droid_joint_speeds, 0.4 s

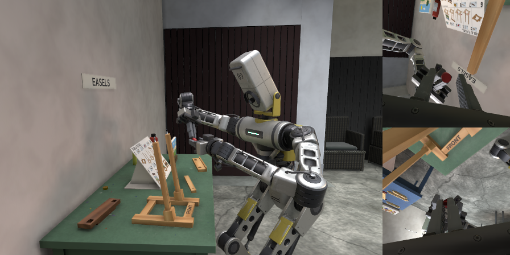R joints 111 56 -81 118 119 -66 132, 384 -82 1002, 17 63 -76, -87 -26 -42, 6. L joints 64 44 -65 120 130 -20 -49, 385 -49 984, 6 -100 3, 100 6 -4, 38. Torso joints 249. Base. Camera 875 893 1198, -44 -89 -14, -89 45 -1

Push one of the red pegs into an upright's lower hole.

[0.00, 0.00, 0.00, 0.00, 0.00, 0.00, 0.00, 0.72, -0.01, 0.00, 0.01, 0.00, 0.00, -0.01, -0.01, 1.00, 0.000, 0.000, 0.000, 0.000]
